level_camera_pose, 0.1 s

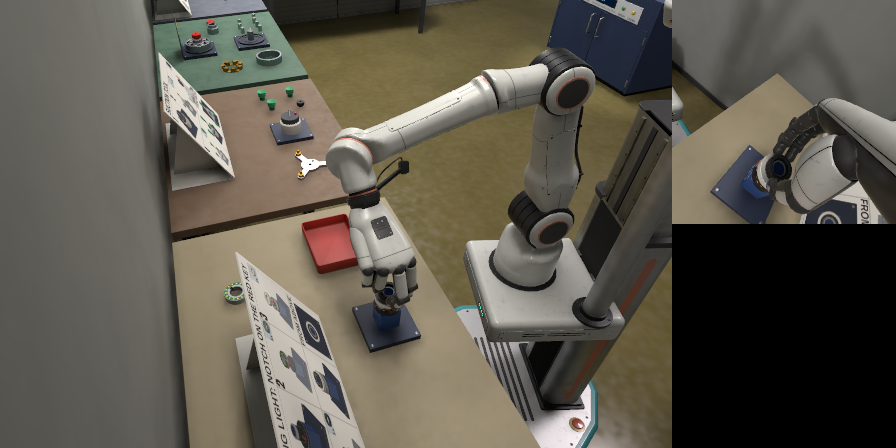R 100 775 656, 0 100 0, 43 0 -90, 36, tips 21 37 176, 34 94 178, 9 95 178, -14 61 80, -31 59 72. Base. Camera 904, -1 67 74, 100 2 0
R525694414500600500543500410036t500500500i500500500m500500500r500500500l500500500 B500500500

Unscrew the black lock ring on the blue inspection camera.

R525694414501600500541500409035t500499500i500501500m499501500l501500501
